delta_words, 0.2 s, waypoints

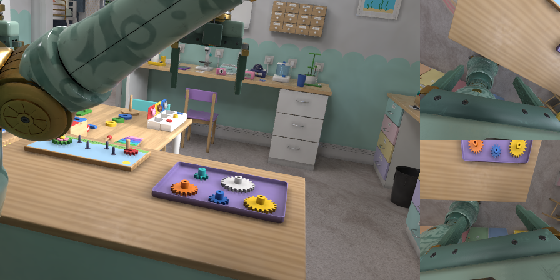R 7 124 761, 0 100 1, 100 0 4, 110. L -441 176 831, 0 100 0, 100 0 4, 110. Base. Camera 456, 3 29 96, 99 -11 0

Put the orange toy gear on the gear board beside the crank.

R left 1 away 1 tipaway 0 L left 1 down 1 away 1 tipaway 0 B536536500
